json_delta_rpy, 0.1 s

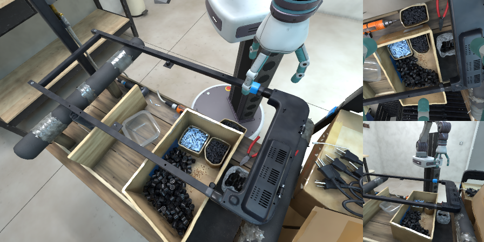R 126 377 368, 0 -1 -100, -1 100 -1, 105, tips 0 -59 124, 51 30 124, -51 30 124. Camera 318 612 659, 0 -50 -87, -97 19 -11

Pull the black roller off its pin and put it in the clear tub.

{"arm": {"position": {"x": 14.1, "y": -17.9, "z": -6.5}, "rotation": {"roll": -0.5, "pitch": 0.3, "yaw": 1.0}, "grip": 0.75, "thumb": {"thumb_x": 0.0, "thumb_y": 2.0, "thumb_z": 0.0}, "index": {"index_x": -5.1, "index_y": -2.9, "index_z": 0.1}, "middle": {"middle_x": 5.1, "middle_y": -2.9, "middle_z": 0.1}}}
